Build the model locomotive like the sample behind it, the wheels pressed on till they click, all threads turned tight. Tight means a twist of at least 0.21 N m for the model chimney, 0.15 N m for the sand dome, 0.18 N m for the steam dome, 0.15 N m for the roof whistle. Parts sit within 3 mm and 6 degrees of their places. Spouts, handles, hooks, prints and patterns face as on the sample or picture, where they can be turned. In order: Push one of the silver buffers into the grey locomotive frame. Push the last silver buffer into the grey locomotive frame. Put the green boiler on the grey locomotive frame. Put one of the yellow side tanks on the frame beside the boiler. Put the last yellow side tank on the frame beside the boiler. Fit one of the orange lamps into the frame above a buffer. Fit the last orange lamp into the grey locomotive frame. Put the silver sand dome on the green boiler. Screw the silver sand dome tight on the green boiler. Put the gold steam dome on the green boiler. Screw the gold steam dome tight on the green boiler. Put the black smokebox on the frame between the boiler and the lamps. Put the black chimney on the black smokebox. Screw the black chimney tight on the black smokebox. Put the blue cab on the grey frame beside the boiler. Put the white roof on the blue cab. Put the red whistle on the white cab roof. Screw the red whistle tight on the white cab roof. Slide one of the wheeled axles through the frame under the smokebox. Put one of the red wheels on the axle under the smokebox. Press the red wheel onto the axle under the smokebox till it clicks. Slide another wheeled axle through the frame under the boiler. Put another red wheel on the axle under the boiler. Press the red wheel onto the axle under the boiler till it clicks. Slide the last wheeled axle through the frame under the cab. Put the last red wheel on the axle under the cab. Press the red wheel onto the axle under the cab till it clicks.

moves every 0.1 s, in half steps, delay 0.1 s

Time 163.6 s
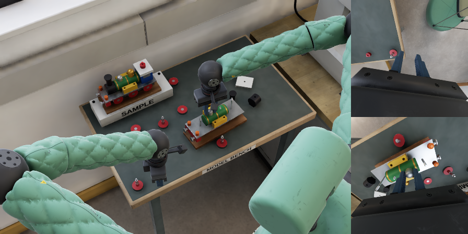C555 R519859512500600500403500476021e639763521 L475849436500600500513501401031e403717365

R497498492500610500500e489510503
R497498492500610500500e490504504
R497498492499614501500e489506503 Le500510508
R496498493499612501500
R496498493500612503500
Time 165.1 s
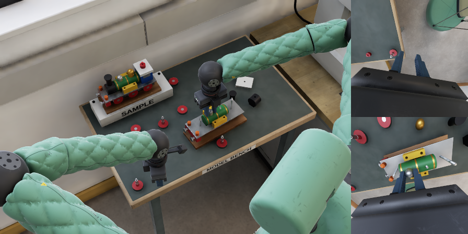C555 R520859511501600499592499539021e640768521 L475848436500600501513501401031e403717364

R496498499501614501500
R497498497501612501500
R497498497501614501500e489506503
R497498497500602500510
R497498497500552500508
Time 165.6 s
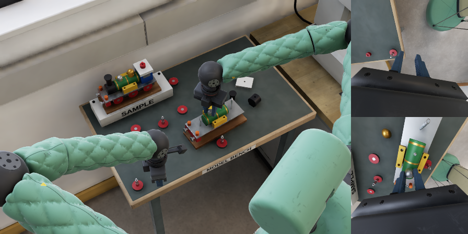C555 R519859511500600500583500444021e640769521 L475849436500600501513501401031e403718364

R498498496500494500500
R500498497500440500500
R500496497501408501500e489498503
R501496499501392501500
R501496496500388500500
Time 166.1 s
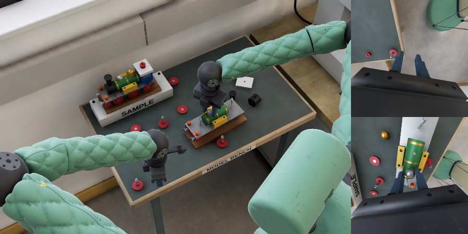C555 R519859511500600499590500455029e640769521 L475849436500600500513501401031e403717364

R501498496500388500500e486498506
R500496497500388500500
R500496497500390500500e487496505
R500496497500390500500
R500496497501388501500e487494505 Le499512507
